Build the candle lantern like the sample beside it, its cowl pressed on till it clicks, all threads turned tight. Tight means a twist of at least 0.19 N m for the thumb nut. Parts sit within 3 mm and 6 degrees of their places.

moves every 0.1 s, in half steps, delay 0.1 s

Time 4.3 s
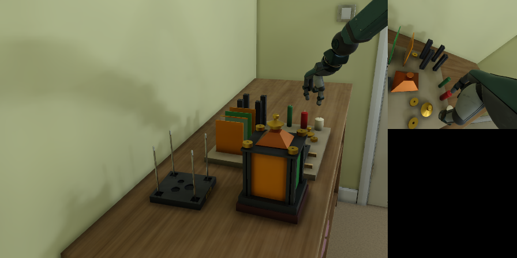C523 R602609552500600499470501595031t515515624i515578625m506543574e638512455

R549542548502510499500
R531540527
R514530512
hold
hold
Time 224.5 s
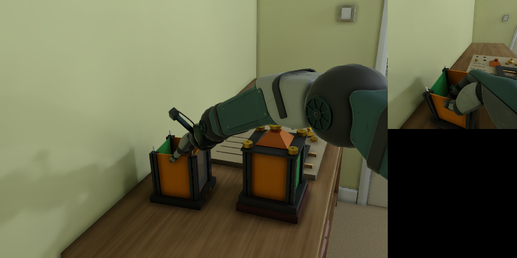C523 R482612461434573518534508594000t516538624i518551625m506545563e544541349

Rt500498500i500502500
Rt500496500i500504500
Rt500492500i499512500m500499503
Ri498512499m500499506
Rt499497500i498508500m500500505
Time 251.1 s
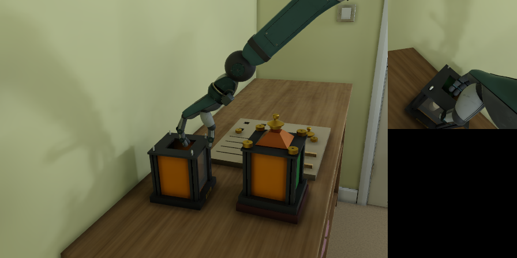C523 R497605469498600494406500535050t515515624i521579625m504580625e596501445

R500488500
hold
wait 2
Rt500499500i500501500m500499500
Rt500493501i499508501m501488495
Rt500484501i497517501m501471479
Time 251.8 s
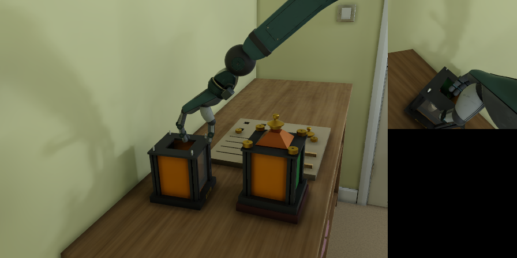C523 R497603469498600494406500535050t515514624i521580625m504579625e596500445

Rt500477500i495522499m502467460
Rt500480498i495518497m502479461
Rm501491473
Rm501498486
hold
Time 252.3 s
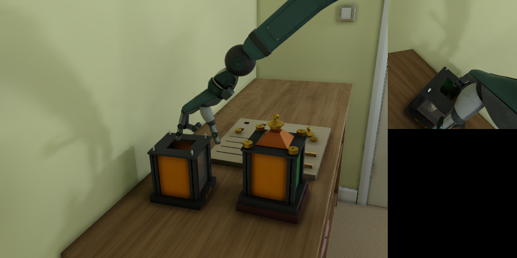C523 R497603469498600494406500535069t515489623i516603625m506544580e596500445

Rm500500496
Rt500499500
hold
hold
R501472502
R502444503
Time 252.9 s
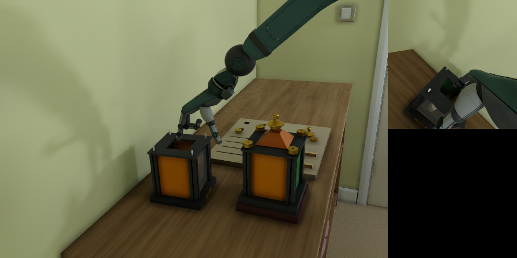C523 R497601469498600494406500535070t515488623i515602625m506544574e597499445

R514424509500500500500
R528424517502502499500t500507502i500494501
R550444532503502498500t500514501i500488500
R570470545506502498500i500490500
R583502553508504497500t500510500i500494499
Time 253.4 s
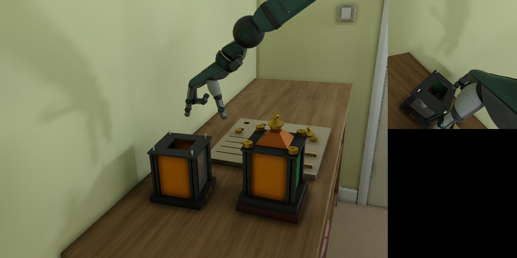C523 R507586475498600497407500536052t515500625i516591626m506544574e608489445

R585524556508504497500t500509499i500492499
R586538557506504495500t500512500i500489500
R586540557506506495500t500511500i500489500
R586540557506506495500t500510500i500495500
R586540557508506497500t500503500i500495500
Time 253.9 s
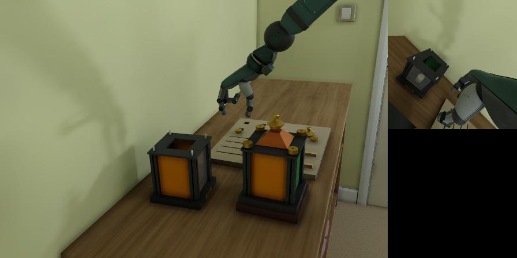C523 R529594490501600504409500541032t515514625i516579626m506544574e617485449

R586540557508508497500t500502500
R586540557506508495500t500502500
R586540557506510495500i500497500
R586540560506510495500t500508499i500491499m500500498
R588540559506510495500t500501500i499500500m501500500
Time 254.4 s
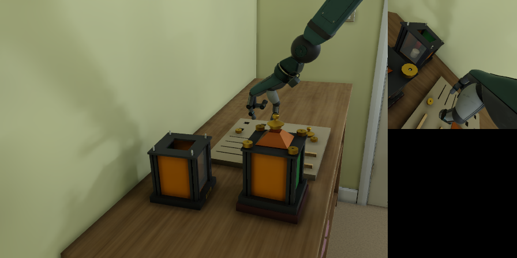C523 R551605504505599509412500548025t515518624i516573626m506544574e621485455

R588540559506510495500m500500501
R586540557508510497500m500500501
R588540559508512497500t500499500i500502500
R589540558506512495500
R589540558506512495500
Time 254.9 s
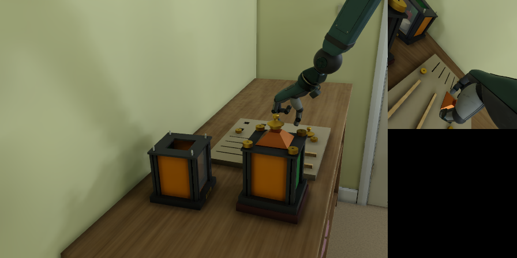C523 R573615519510598515418500557026t515518624i515575626m506544574e625487464

R588538559506512495500
R588540559506514495500
R585542556506512495500
R578544549506512495500
R553544533
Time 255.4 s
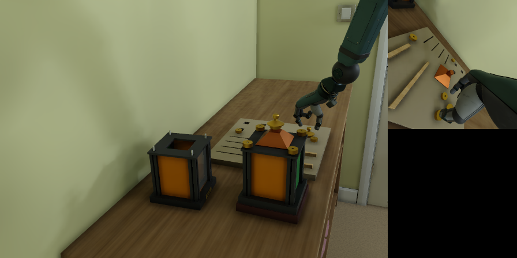C523 R595626533516597519425500566026t515518624i515576626m506544574e629493477

R528542517500504497500
R510528507
hold
hold
hold
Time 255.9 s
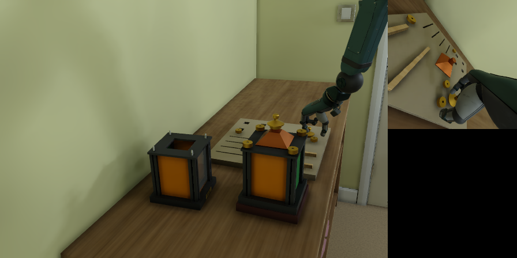C523 R598632536517597518426501567026t515518624i515576626m506544574e628498482

hold
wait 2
R500514503503500500500
R501528504
R500532503
R498526501
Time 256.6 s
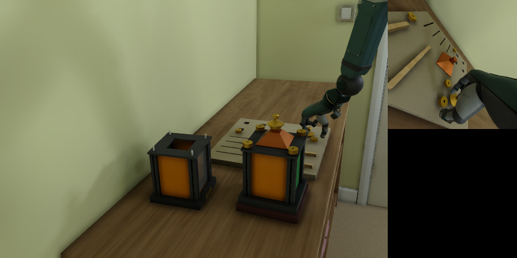C523 R598636536517597520426500567026t515518624i515576626m506544574e627501485

R500514500
hold
R500500500
Rt500506500i500494500
Rt500512500i500487500
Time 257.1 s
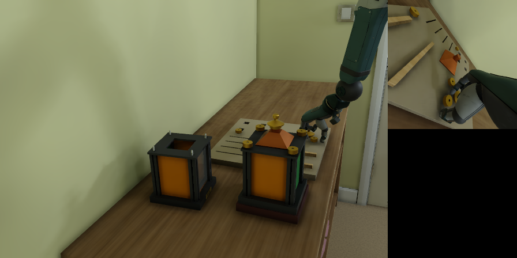C523 R598639536517597520426500567025t515519624i515575626m506544574e626503486

Rt500512500i500487500
Rt500511500
Rt500504500i501494500
Rt500504499i501493498
Rt501509496i502486495m500500497
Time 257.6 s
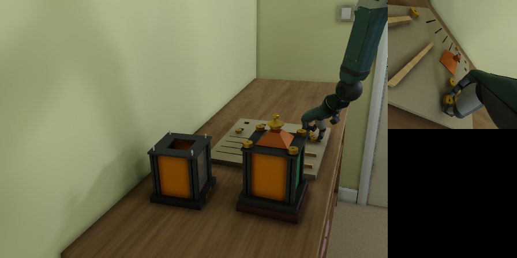C523 R598638536517597520426500567010t515529625i515563626m506544574e626503486

Rt502516494i503482493
Ri502485494m500500497
Rt502519495i502485495m500500497
Rt502518495m500500497
Rm500500497
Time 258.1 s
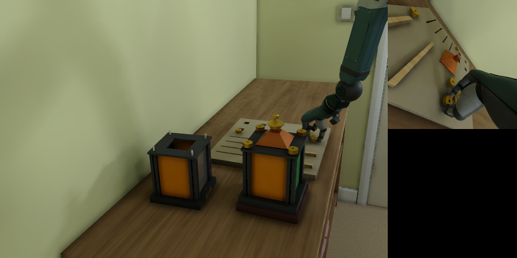C523 R598639536517597520426500567008t515529624i515562625m506544570e626503486

hold
R500498500m500500497
R500488500
R496476498500498500500
R478466491500494500500m500500497
R454462482500488500500
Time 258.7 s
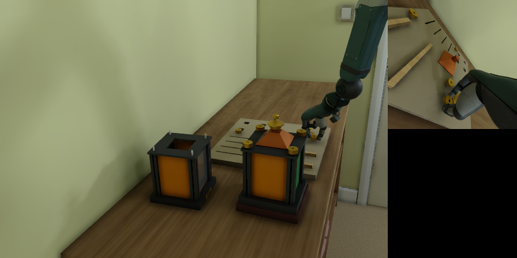C523 R597635536517596520425500567008t515529624i515562625m506544566e626500483

R429464473500484500500
R412468467500480500500m500501498
R401468462500478500500
R398468462500478500500
R400470461500478500500
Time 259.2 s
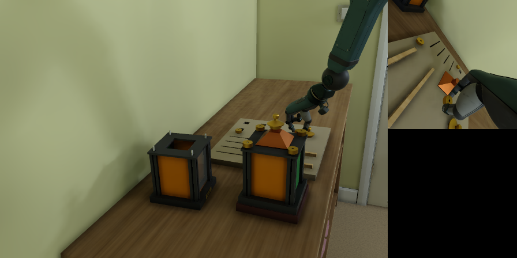C523 R577626529514596523415500553009t515530624i515562625m507545562e620495473

R400470461500478500500
R398470462500480500500
R400470461498480501500
R398470459498482501500
R398470459501482502500
